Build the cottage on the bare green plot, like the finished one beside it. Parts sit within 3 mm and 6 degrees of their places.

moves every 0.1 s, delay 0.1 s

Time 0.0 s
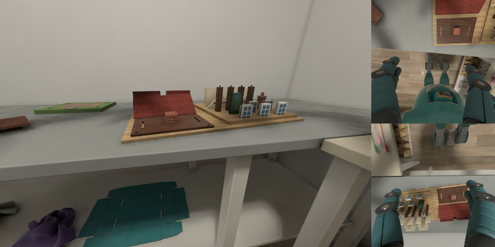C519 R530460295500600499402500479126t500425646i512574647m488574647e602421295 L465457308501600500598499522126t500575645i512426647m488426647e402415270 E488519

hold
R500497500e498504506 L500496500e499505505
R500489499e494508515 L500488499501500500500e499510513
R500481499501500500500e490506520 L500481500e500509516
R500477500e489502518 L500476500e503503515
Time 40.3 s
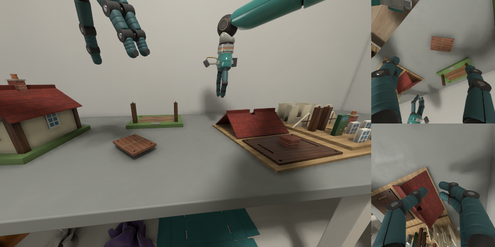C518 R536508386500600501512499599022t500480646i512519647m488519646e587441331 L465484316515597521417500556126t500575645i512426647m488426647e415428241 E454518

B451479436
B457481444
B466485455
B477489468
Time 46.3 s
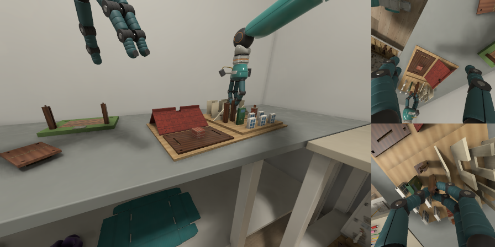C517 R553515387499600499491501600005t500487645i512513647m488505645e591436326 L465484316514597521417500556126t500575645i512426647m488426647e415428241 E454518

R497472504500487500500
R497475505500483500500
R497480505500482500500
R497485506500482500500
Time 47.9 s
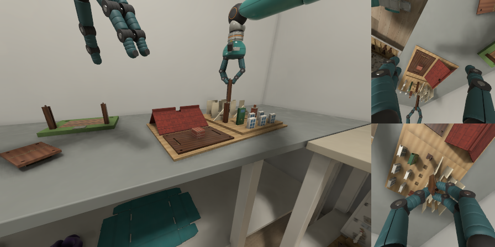C517 R547495396498600500408498540005t500487645i512513647m488505645e586442332 L465484316514597521417500556126t500575645i512426647m488426647e415428241 E454518

R497497506500481500500
R496498506500482500500
R497498506500482500500
R497498506500482500500
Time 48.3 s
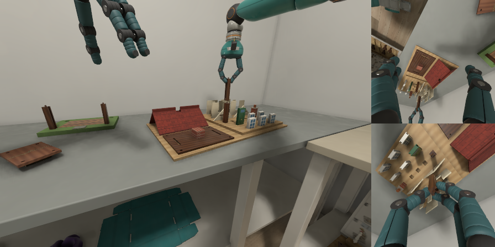C517 R546494399498600500401498513005t500487645i512513647m488505645e583445335 L465484316514597521417500556126t500575645i512426647m488426647e415428241 E454518

R497498505500482500500
R497498505500483500500
R498499504500486500500
R498499503500491500500
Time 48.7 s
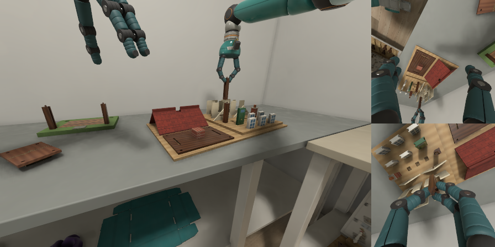C517 R544493401498600499401498486005t500487645i512513647m488505645e581447337 L465484316514597521417500556126t500575645i512426647m488426647e415428241 E454518

R499499501500496500500
hold
R500500500
R500500500500500500500
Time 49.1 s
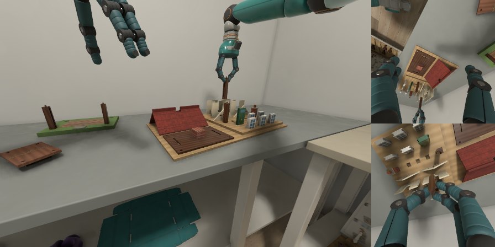C517 R544493402498600499402498480005t500487645i512513647m488505645e580448337 L465484316514597521417500556126t500575645i512426647m488426647e415428241 E454518

B501501501
B507503509
B517509523
B528516538
R495501501 B538522551
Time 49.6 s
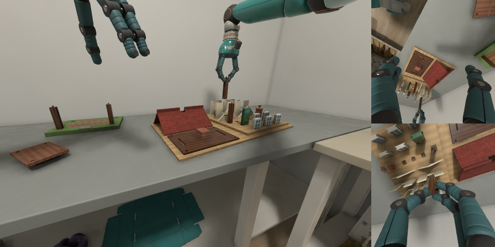C517 R544493402497600499402497480005t500487645i512513647m488505645e575448339 L465484316514597521417500556126t500575645i512426647m488426647e412428240 E454518

B546526561
B550528568
B550529569
B548529567
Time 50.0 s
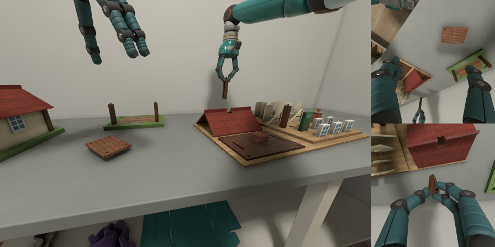C518 R544493402498600499402497480005t500487645i512513647m488505645e574448340 L465484316514597521417500556126t500575645i512426647m488426647e411428239 E454518

B543526560
B536521550
B527514536
B515508521
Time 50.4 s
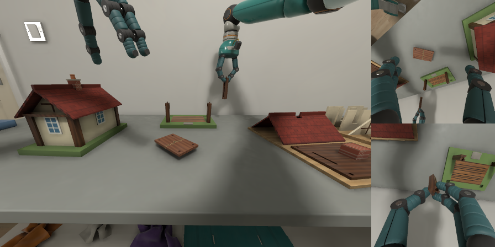C518 R544493402498600499402498480005t500487645i512514647m488505645e579448338 L465484316515597521417501556126t500575645i512426647m488426647e414428240 E454518

hold
hold
hold
hold
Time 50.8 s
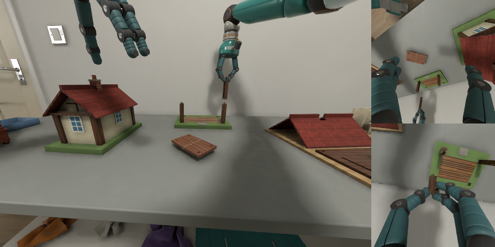C517 R544493402498600499402498480005t500487645i512513647m488505645e580448338 L465484316514597521417500556126t500575645i512426647m488426647e415428241 E454518

hold
hold
hold
R500503501500496500500
